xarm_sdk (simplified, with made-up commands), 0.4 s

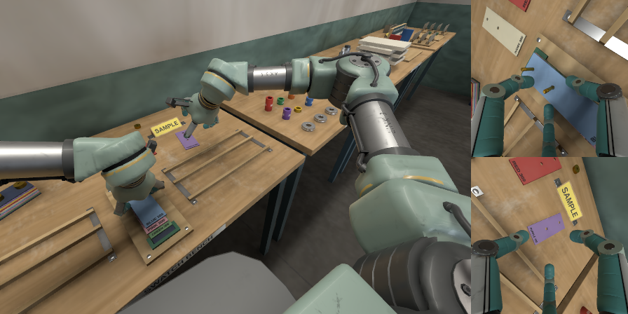R 646 -226 105, 61 15 -78, 57 -76 31, 71, tips 0 -44 147, 38 22 147, -38 22 146. L 515 0 45, 51 10 -86, -20 -95 -23, 56, tips 0 37 146, 30 -18 146, -30 -19 146. Base. Camera 97 -46 465, 63 -40 -67, -53 -85 0
right.set_servo_cartesian([646.2, -226.2, 104.8, 158.1, -33.3, 49.5])
right.set_gripper_position(425)
right.move_thumb(0.0, -43.7, 146.5)
right.move_index(37.6, 21.7, 146.7)
right.move_middle(-37.6, 21.6, 146.5)
left.set_servo_cartesian([515.4, 0.2, 45.4, -165.2, -27.7, -18.9])
left.set_gripper_position(333)
left.move_thumb(0.0, 36.6, 146.2)
left.move_index(30.2, -17.6, 145.8)
left.move_middle(-30.4, -19.1, 146.1)
base.move(0.0, 0.0, 0.0)

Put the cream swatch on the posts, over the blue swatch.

right.set_servo_cartesian([646.2, -226.3, 104.7, 158.1, -33.3, 49.5])
right.set_gripper_position(427)
right.move_thumb(0.0, -43.9, 146.6)
right.move_index(37.8, 22.0, 146.7)
right.move_middle(-38.5, 21.8, 146.5)
left.set_servo_cartesian([517.7, 0.3, 47.8, -165.2, -27.7, -19.0])
left.set_gripper_position(398)
left.move_thumb(0.0, 40.8, 146.2)
left.move_index(35.7, -20.3, 146.2)
left.move_middle(-35.5, -20.8, 147.2)
base.move(0.0, -0.2, 0.0)
